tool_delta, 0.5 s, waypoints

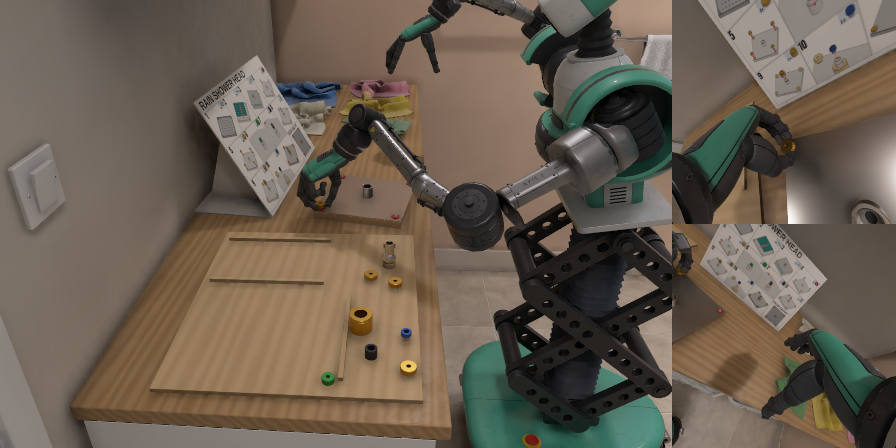R 191 386 1501, 0 100 0, -100 0 10, 96, tips 15 -12 123, 21 106 124, 4 106 125, -13 107 122, -28 104 102. L -50 589 1152, 0 100 1, 100 0 1, 16, tips 16 -32 123, 24 -63 125, 6 -63 124, -10 -40 63, -21 -39 57. Base. Camera 625, -1 49 87, 100 3 0

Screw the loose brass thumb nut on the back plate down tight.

R500500500 L499499500500500577484t504462481i497520492m499518492r500500495l500500496
